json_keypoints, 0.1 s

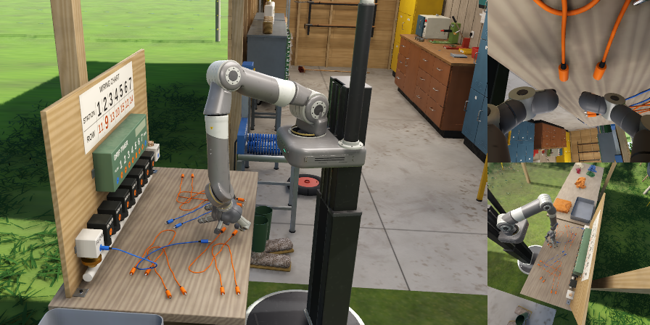R 356 74 50, -25 -54 -80, 84 -54 11, 21, tips 0 -23 158, 30 125 157, 0 21 160, -30 124 157. Base. Camera 589 1739 1005, -15 -91 -38, -99 15 3
{"arm": {"points": [386.0, 139.0, 146.1, 339.1, 84.9, 47.6, 373.8, 62.7, 52.0], "thumb": [0.0, -23.4, 158.1], "index": [30.3, 124.9, 156.7], "middle": [0.0, 21.3, 160.0], "ring": [-30.3, 124.3, 157.4]}, "base": [0.0, 0.0, 0.000]}

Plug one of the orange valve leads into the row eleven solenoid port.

{"arm": {"points": [381.4, 132.7, 122.8, 334.7, 78.9, 24.0, 369.7, 56.6, 28.4], "thumb": [0.0, -23.8, 158.1], "index": [30.3, 125.3, 157.0], "middle": [0.0, 22.0, 160.1], "ring": [-30.3, 124.6, 157.1]}}
